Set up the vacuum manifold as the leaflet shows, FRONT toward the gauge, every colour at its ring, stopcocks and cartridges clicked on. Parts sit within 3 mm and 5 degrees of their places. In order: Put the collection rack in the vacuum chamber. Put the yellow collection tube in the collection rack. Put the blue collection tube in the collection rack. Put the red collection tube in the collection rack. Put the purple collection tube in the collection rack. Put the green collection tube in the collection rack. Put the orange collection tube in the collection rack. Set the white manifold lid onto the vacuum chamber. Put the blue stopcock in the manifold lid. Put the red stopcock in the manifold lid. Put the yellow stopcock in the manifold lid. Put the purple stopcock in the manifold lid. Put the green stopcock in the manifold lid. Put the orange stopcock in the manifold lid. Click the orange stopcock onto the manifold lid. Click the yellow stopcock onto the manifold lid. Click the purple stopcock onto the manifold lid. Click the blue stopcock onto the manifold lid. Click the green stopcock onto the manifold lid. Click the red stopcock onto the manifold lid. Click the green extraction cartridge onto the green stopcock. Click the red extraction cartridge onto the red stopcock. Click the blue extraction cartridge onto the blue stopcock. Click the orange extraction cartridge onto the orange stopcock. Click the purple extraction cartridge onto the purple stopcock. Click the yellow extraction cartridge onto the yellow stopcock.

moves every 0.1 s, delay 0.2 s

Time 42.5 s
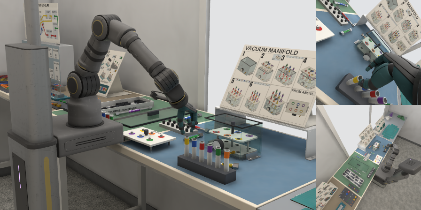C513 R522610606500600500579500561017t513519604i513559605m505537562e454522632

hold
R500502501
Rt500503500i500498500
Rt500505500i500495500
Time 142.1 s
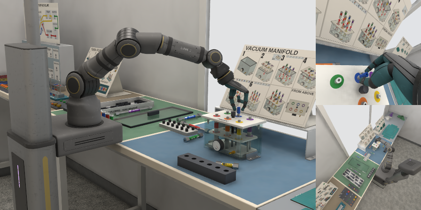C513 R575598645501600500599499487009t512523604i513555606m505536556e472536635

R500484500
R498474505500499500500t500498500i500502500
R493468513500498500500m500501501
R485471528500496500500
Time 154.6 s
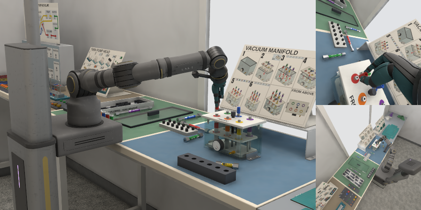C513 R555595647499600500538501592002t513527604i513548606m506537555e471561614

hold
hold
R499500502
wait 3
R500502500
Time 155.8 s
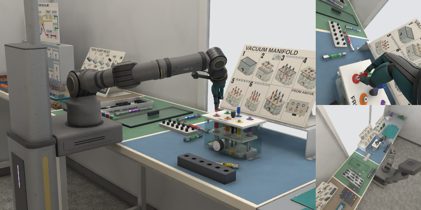C513 R554596647499600500539501592002t513527604i513548606m506537555e471561613

R500505500
R500506500
hold
R501503501
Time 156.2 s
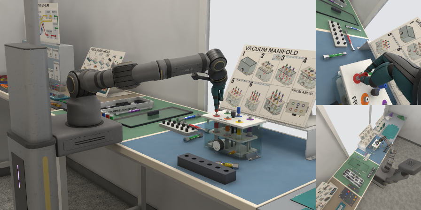C513 R554597647499600500539501592002t513527604i513548606m506537555e471562613

hold
hold
R500500501
hold
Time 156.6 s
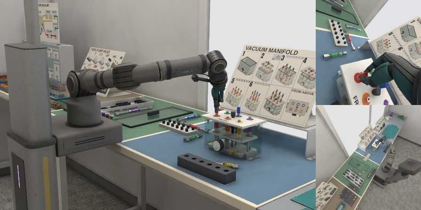C513 R554598647499600500539501592002t513527604i513548606m506537555e471562613

Rt501504499i501497499
Rt501500500i500499500
Rt500499500i500501500
Rt500498500i500501500
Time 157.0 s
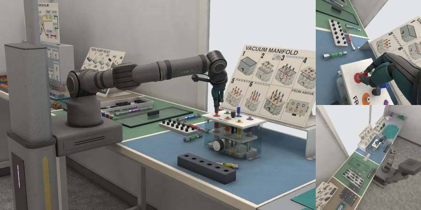C513 R554598647499600500539501592003t513527604i514548606m506537555e471562613

Rt500498500i500502500
Rt500497500i499503500
Rt500496500i499506500m500500502
Rt500498500m500500503
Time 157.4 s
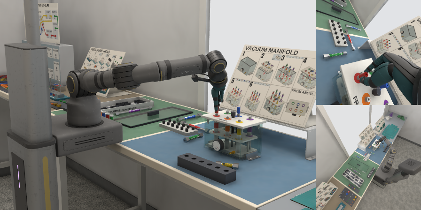C513 R554598647499600500539501592006t513525604i514550606m506537555e471562613

Rm500500503
Rt500501500
R500494500m500500502
R500484500
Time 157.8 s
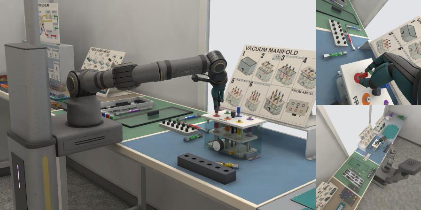C513 R554598647499600500539501592011t513522604i513555606m506537558e471562613

R498474505t500498500i500502499m500500502
R495467514m500500502
R488471529500499500500e497487502
R480480545500498500500i500501500m500500502e493489498
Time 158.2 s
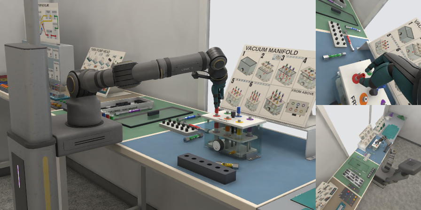C513 R554593648499600500539501592012t513522604i513556605m506536560e471558614

R472492560e492491496
R467501569500498500500e492490497
R463506573500497500500e495490500
R461508574e498488504
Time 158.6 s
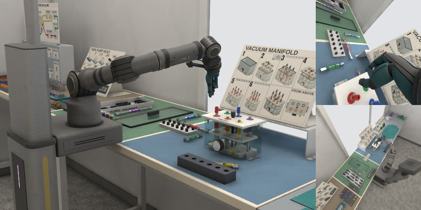C513 R547586664499600499537501593013t513521604i513557605m506536562e468555614

R460509574501497500500e502487509
R459510573501497500500e504486513
R457510572501497500500e507484518
R455510571e508483522
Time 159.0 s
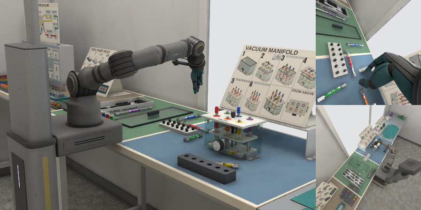C513 R535589689499600499534501594013t513521604i513558605m506536562e469550616

R454509570501497500500
R452509569
R451509568501497500500
R449509567500497500500e508478542
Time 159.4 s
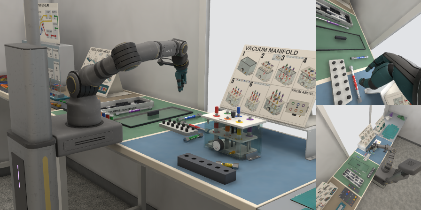C513 R520592714499600499532501595013t513521604i513558605m506536562e472543625

R448509565500497500500
R447509564501497500500
R445508562501497500500
R443508561501497500500e496482555
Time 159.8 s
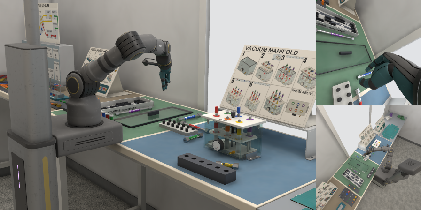C513 R503596737499600499528501596013t513521604i513558605m506536562e474535641

R442508559501497500500e493485557
R440508558501497500500e490489558
R439508556e486492559
R437508554501497500500e484497558
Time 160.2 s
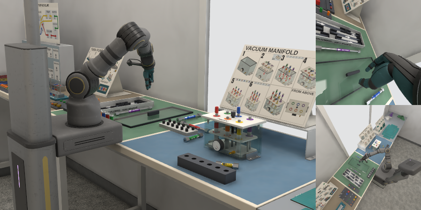C513 R484599759500600499525501597013t513521604i513558605m506536562e473530660

R435508552e482502557
R433508551501497500500
R432509549500497500500
R431509547501497500500
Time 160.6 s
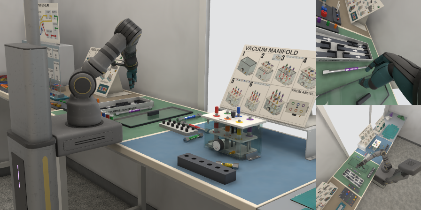C513 R463602778499600499522501597013t513521604i513558605m506536562e467530680

R430509544501497499500e473519553
R428508542501497499500
R427508540501497500500
R426509538500497500500
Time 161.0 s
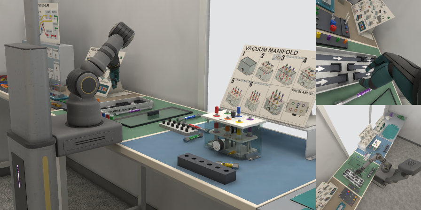C513 R440605795500600499519501598013t513521604i513558605m506536562e459536699

R426510536501497500500
R427513533501497500500
R435520527501497500500
R450530520e460538524
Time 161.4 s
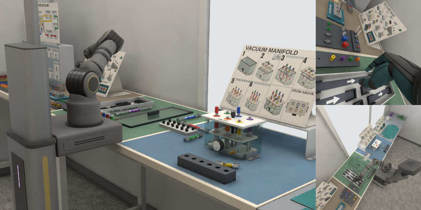C513 R415608809500600499516501599013t513521604i513558605m506536562e444546715

R468534512
R485532506
R495522502
R500512500
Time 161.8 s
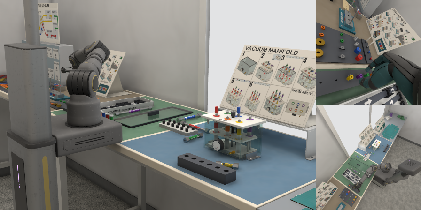C513 R398618816500600500514500599013t513521604i513558605m506536562e433557721

hold
hold
hold
hold
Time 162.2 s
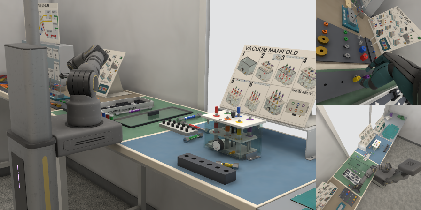C513 R397623816500600500514500599013t513521604i513558605m506536562e432558722

hold
hold
R501499498
hold
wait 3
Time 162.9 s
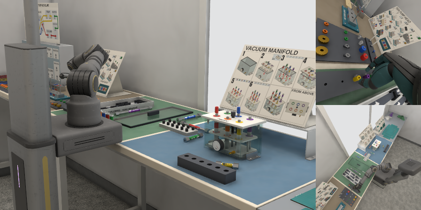C513 R397623816500600500514500599013t513521604i513558605m506536562e432558722

R501507499
R501515498
R501521498
R501521499
R500514499
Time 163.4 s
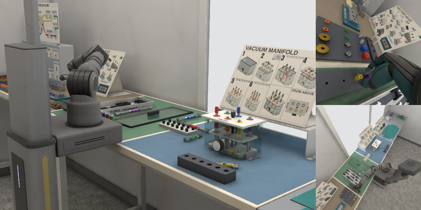C513 R397627816500600500514500599013t513521604i513558605m506536562e432559722

hold
hold
Rt500503500i500498500
R501499500t500505500i500496500
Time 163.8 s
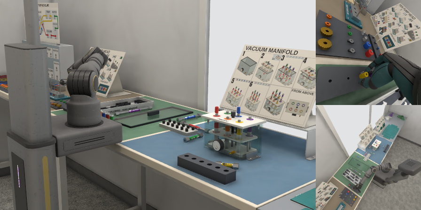C513 R397631816500600500514500599013t513521604i513558605m506536562e432561723

Rt500505500
Rt500504500i500496500
Rt500504500i500496500
Rt500504500i500496500
Rt500504500i501496500
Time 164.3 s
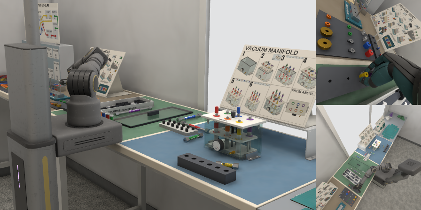C513 R397631816500600500514500599006t513526604i513553605m506536562e432561723

Rt500501500i500498500
Rt500504499i500496499
Rt501507498i501494498m500500497
R501498499
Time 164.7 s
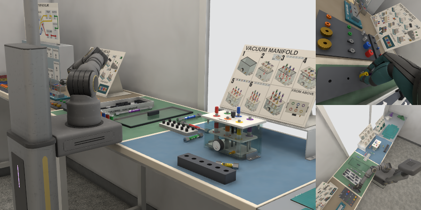C513 R397631816500600500514500599003t513528605i513551606m506536562e432561723

R501491499t500508498i501493498
R501483499m500500497
R501479499
R501480500t501507498m500500497
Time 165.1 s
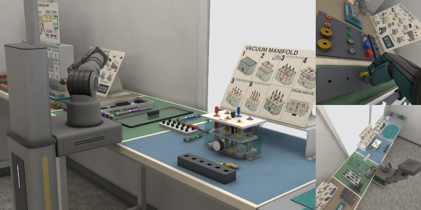C513 R397628816500600500514500599001t513530605i513550605m506537559e432560722

R501486500
hold
Rm500501498
hold
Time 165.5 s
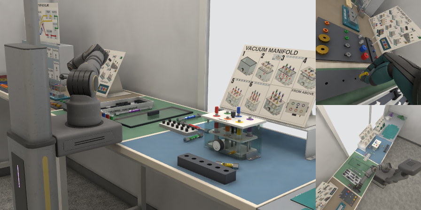C513 R397623816500600500514500599001t513530605i513550605m506537556e432557722

hold
R502489499
R505478498
R516465494500502500500e515481492
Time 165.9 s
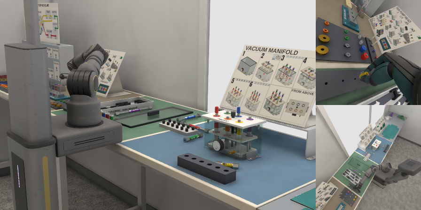C513 R398623816500600500514500599002t513530605i513550605m506538554e432557721

R530459489500504500500e524474487
R549462482500506500500e535467479
R563469476500508500500e540465472
R572479471499510500500e542466467
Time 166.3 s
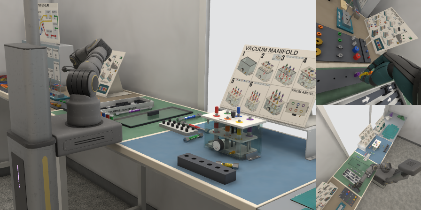C513 R406610813500600501517499599002t513530605i513550605m506538554e439549717

R576486468499511500500e539469464
R577490465499511500500e534471461
R577492463499511500500e530474459
R575492461499512500500e525476458
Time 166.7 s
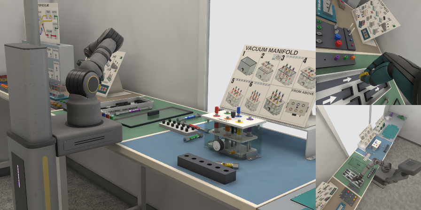C513 R431604802500600500529500596002t513530605i513550605m506538554e453537705

R574492460500512500500e520478457
R573492458500512500500e516479457
R573492457500511500500e512481457
R571492455499512500500e508483458
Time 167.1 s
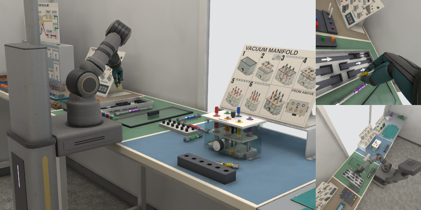C513 R456602788500600501542499591002t513530605i513550605m506538554e460529689

R570492453499512499500e505486459
R568492451499512499500
R567492449499512500500
R566492447499512500500
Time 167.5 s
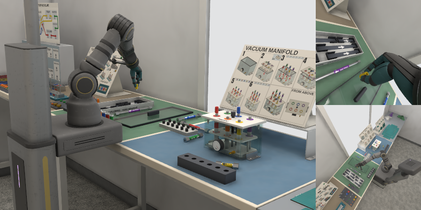C513 R480599772501600500554499584002t513530605i513550605m506538554e462524675

R564492445500512500500e500493463
R563492443500512500500e500496464
R561492442500512500500e500498465
R559492440499512499500e499500467
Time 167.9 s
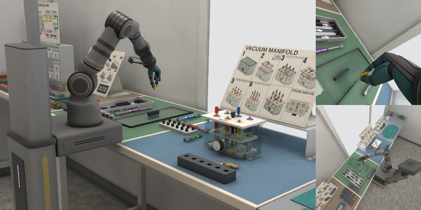C513 R501596753500600500565500576002t513530605i513550605m506538554e462521662

R557492439499513499500e499501468
R555492437500513500500
R554492435500512500500
R552492433500512500500
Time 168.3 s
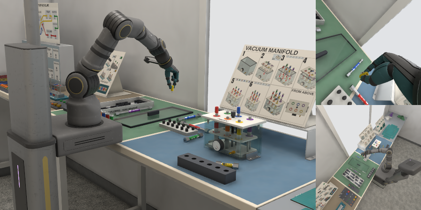C513 R521594732501600500576500565002t513530605i513550605m506538554e461521651

R549492432499512500500
R547491431499512500500e500509472
R545492430499512500500e501511472
R543492428500512499500e501512472
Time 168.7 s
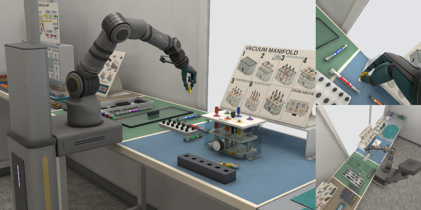C513 R537591708500600500584500554002t513530605i513550605m506538554e461523641

R541492427500512499500e500512475
R538492426500512500500e501513477
R537493425499512500500e502514479
R535493424499512500500e503515480
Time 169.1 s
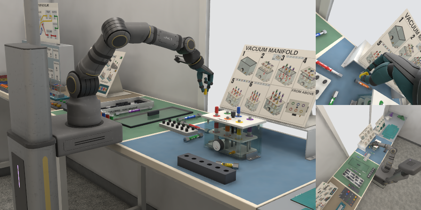C513 R551588683501600500591499541002t513530605i513550605m506538554e461528631

R533492423499512499500e504516482
R531492423500512500500e505517483
R529493422500512500500e507519485
R526496424500511500500e510520488
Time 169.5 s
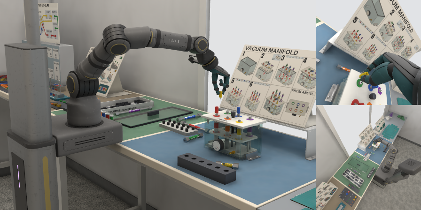C513 R562585656501600499596500528002t513530605i513550605m506538554e462534624

R523501428499510500500e511521490
R518512442499508500500e510520492
R513522457499506499500e508518492
R507527476e504513493
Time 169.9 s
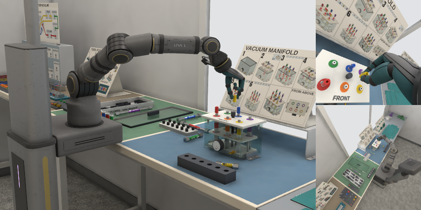C513 R570586631500600499599500516002t513530605i513550605m506538554e466541620

R503524489e502509494
R501516497500501500500
R500508500
hold
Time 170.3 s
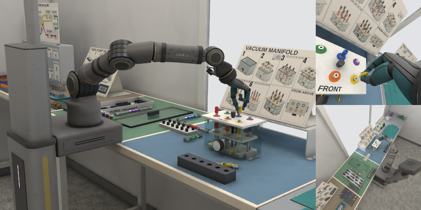C513 R571594625501600499599499513002t513530605i513550605m506538554e467545618

hold
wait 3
R500500502
hold
hold
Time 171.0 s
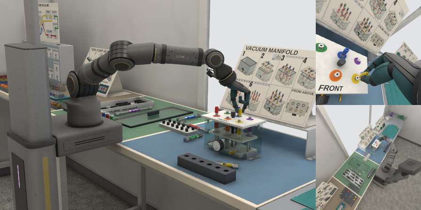C513 R571595625501600499599499513002t513530605i513550605m506538554e467545618

hold
R499502501
R498503500
R499504500
R500503500
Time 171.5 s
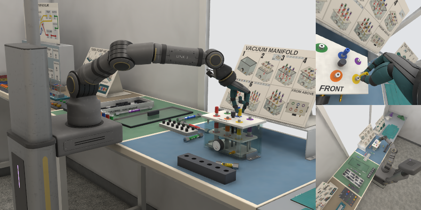C513 R571595625501600499599500513002t513530605i513550605m506538554e467545618

R500503501
R500503501
R500505501
R500506501
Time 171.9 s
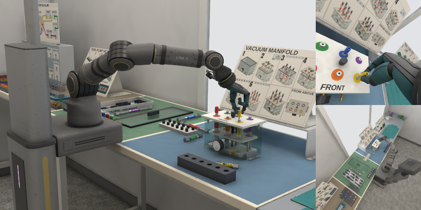C513 R571596625501600499599500513002t513530605i513550605m506538554e467545618

R500505501
hold
hold
Rt502505498i501494498
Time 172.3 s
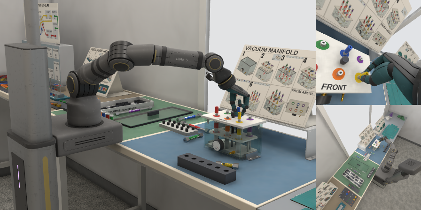C513 R571598625501600499599499513002t513530605i513550605m506538554e467545618

Rt500502500i500498500
Rt500499500i500501500
Rt500499500i500501500
Rt500498500i500502500
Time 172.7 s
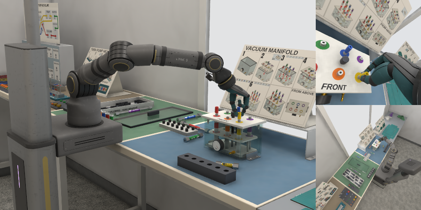C513 R571598625501600499599499513003t513529605i513551606m506538554e467545618

Rt500497500i500502500
Rt500495500i500505500m500500501
Ri500503500m500499504
Rm500500504
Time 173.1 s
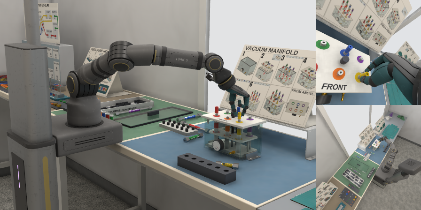C513 R571598625501600499599500513007t513526605i513554606m506538554e467545618

Rm499501503
R500498500m499501503
R500490501
R500479502t500498500i500501500m500500502
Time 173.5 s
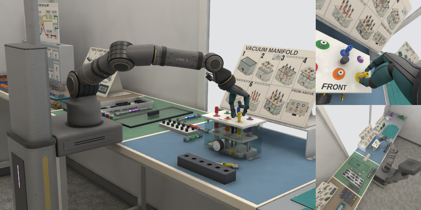C513 R571598625501600499599500513011t513523605i513556606m505538559e467545618

R497470509500499500500i500502500
R493467519500497500500t500498500m500500501
R485474537500495500500e489481505
R478485554500492500500
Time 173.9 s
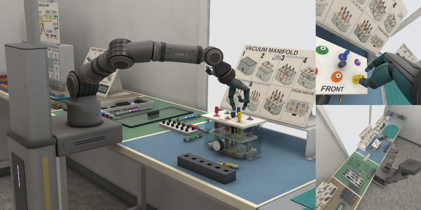C513 R570590627501600499599499514013t513522605i513557606m505538561e466542619

R472496566500491500500m500499501
R468503572500489500500
R466507575500489501500e487479513
R464508575500488501500m500500501e489481514
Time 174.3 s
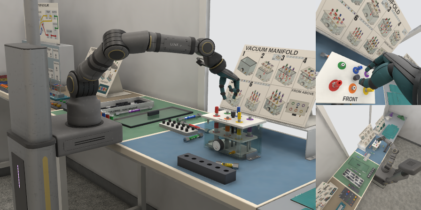C513 R562586648501600499597499524014t513521605i513558606m505537562e460533622

R463508575500488501500e491482517
R461508573500488500500e492483519
R460509573501489500500
R459508572501489500500
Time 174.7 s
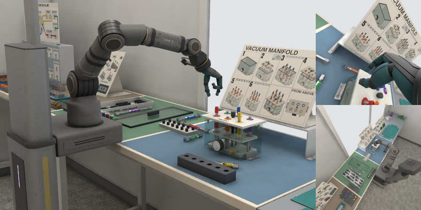C513 R550589674501600499593500537014t513521605i513558606m505537562e457527628

R457508571501488501500
R456508570500488501500e498488525
R454508569500488501500
R454508568500488500500
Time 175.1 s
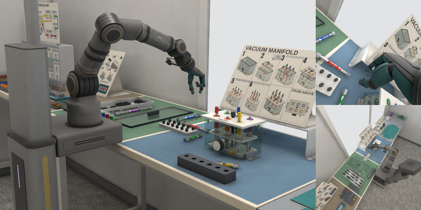C513 R536592699501600499587499549014t513521605i513558606m505537563e455521637

R452508567500488500500
R451508566501488500500e500494531
R449508565501488501500
R448508564501488501500
